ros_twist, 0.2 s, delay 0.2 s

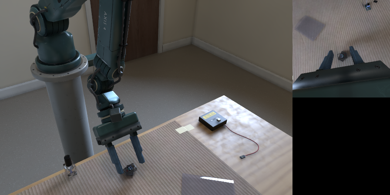R 377 34 39, 64 -1 -77, -1 -100 0, 52. Camera 741 -166 540, -67 46 -58, 56 83 1

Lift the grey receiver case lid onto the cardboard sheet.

twist: {linear: {x: -0.006, y: 0.005, z: -0.023}, angular: {x: 0.00, y: 0.00, z: 0.03}}
gripper: {position: 0.047}
